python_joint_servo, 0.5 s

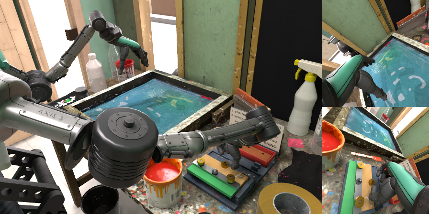R joints 64 48 -66 49 113 -68 -84, 569 -347 75, 0 1 -100, 33 94 1, 18, tips 17 24 106, 17 71 108, 6 44 74, -10 40 66, -22 39 60. L joints 38 7 -18 107 5 -99 20, 556 125 234, 0 0 -100, -100 0 0, 96, tips 15 12 123, 21 -106 124, 4 -106 125, -13 -107 122, -28 -104 102. Torso joints 259. Base. Camera 118 -705 597, 48 72 -51, 81 -58 -7
right.servo_j([1.125, 0.833, -1.148, 0.861, 1.970, -1.192, -1.463])
right.gripper.move(0.018)
right.move_thumb(0.017, 0.024, 0.106)
right.move_index(0.017, 0.071, 0.108)
right.move_middle(0.006, 0.044, 0.074)
right.move_ring(-0.010, 0.040, 0.066)
right.move_little(-0.022, 0.039, 0.060)
left.servo_j([0.659, 0.125, -0.318, 1.861, 0.089, -1.731, 0.344])
left.gripper.move(0.096)
left.move_thumb(0.015, 0.012, 0.123)
left.move_index(0.021, -0.106, 0.124)
left.move_middle(0.004, -0.106, 0.125)
left.move_ring(-0.013, -0.107, 0.122)
left.move_little(-0.028, -0.104, 0.102)
torso.move(0.259)
base.move(0.000, 0.000, 0.000)

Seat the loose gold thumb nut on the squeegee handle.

right.servo_j([1.101, 0.802, -1.131, 0.808, 1.986, -1.185, -1.510])
right.move_middle(0.006, 0.043, 0.074)
right.move_little(-0.021, 0.039, 0.059)
